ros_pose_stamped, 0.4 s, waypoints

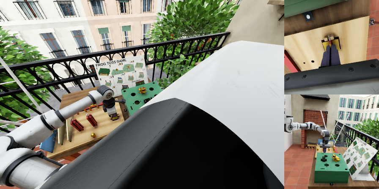R 614 -156 56, 0 0 -100, -93 36 0, 2. Base. Camera 228 -55 635, 49 -47 -73, -69 -72 0
pose: {position: {x: 0.6142, y: -0.1563, z: 0.0561}, orientation: {x: -0.566, y: 0.824, z: 0.000, w: 0.002}}
gripper: {position: 0.0018}
base: {forward: 0.0000, left: 0.0000, turn_left: 0.000}

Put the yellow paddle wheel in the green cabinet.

pose: {position: {x: 0.6142, y: -0.1563, z: 0.0711}, orientation: {x: -0.566, y: 0.825, z: 0.001, w: 0.002}}
gripper: {position: 0.0002}
base: {forward: 0.0001, left: 0.0000, turn_left: 0.000}
